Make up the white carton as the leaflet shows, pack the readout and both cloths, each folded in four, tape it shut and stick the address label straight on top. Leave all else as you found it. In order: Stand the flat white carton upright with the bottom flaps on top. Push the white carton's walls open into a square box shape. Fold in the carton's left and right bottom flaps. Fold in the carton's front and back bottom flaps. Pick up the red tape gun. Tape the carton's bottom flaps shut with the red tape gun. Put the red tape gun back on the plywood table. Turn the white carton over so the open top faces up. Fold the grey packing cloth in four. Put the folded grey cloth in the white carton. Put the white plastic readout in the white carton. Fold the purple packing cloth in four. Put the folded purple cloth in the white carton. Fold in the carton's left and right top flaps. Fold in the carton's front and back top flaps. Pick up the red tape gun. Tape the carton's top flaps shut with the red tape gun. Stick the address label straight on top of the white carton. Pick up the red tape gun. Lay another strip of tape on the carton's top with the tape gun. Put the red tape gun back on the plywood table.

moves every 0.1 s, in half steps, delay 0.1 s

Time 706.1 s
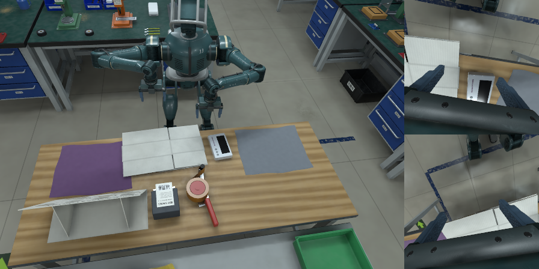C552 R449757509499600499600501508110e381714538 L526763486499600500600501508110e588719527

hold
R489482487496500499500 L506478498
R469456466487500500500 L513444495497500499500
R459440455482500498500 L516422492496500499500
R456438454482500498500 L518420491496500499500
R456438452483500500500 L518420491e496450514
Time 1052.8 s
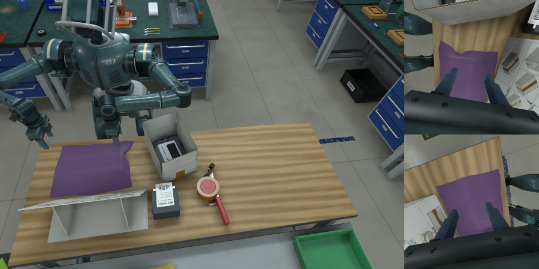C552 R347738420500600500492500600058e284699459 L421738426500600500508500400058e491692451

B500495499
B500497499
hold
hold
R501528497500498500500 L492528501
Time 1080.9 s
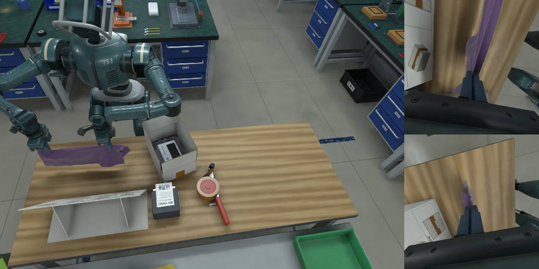C552 R343750414501600498486502599002e282705460 L408751424500600499486501599002e480701446

R499492492 L501492491
L502500499500500500500
hold
hold
L501500502
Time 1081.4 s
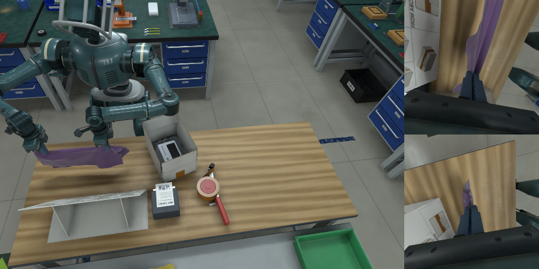C552 R342747411500600500486500599002e284703458 L408748420500600500486500599002e479699445

L501500502
hold
hold
hold
hold
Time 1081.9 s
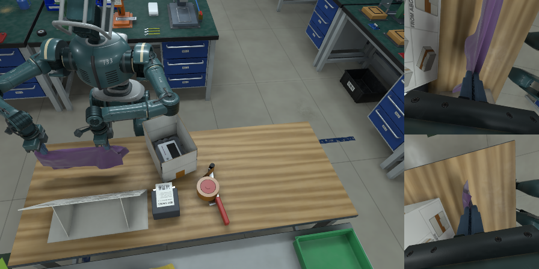C552 R342747411500600500486500599002e284703458 L408748420500600500486500599002e479699445

hold
hold
hold
hold
hold
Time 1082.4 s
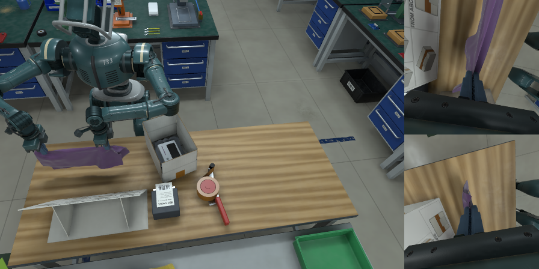C552 R342747411500600500486500599002e284703458 L408748420500600500486500599002e479699445

hold
hold
hold
hold
hold
